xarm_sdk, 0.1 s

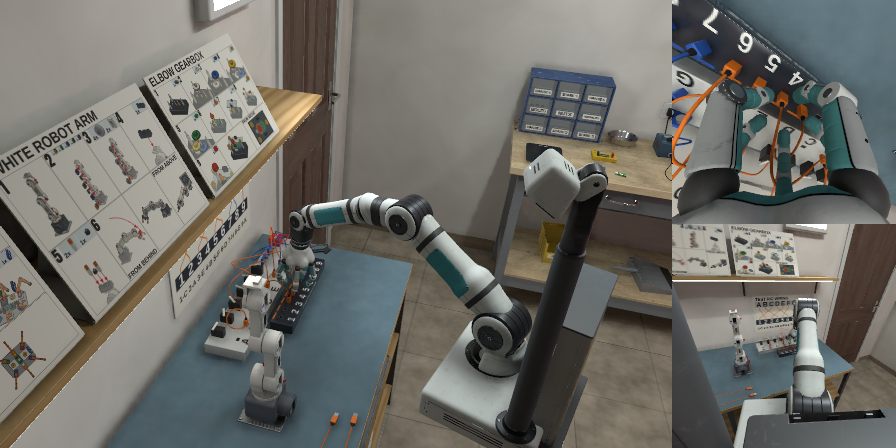R 755 -77 99, 9 3 -100, 1 100 3, 54, tips 0 -32 147, 29 -10 147, 21 30 147, -21 29 147, -30 -10 146. Base. Camera -153 1164 1289, 44 -72 -53, -84 -55 5
arm.set_servo_cartesian([755.1, -76.5, 98.7, 178.2, 5.1, 179.5])
arm.set_gripper_position(290)
arm.move_thumb(0.0, -32.4, 146.7)
arm.move_index(29.5, -9.9, 146.6)
arm.move_middle(20.6, 30.1, 147.0)
arm.move_ring(-21.1, 29.3, 146.9)
arm.move_little(-29.8, -9.6, 146.3)
base.move(0.0, 0.0, 0.0)

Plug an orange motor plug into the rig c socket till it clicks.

arm.set_servo_cartesian([732.6, -82.9, 132.9, 178.2, 5.0, 179.5])
arm.set_gripper_position(277)
arm.move_thumb(0.0, -33.3, 146.7)
arm.move_index(30.1, -10.3, 146.7)
arm.move_middle(18.6, 26.0, 147.0)
arm.move_ring(-21.1, 28.3, 146.9)
arm.move_little(-30.3, -9.9, 146.3)
base.move(0.0, 0.1, 0.0)
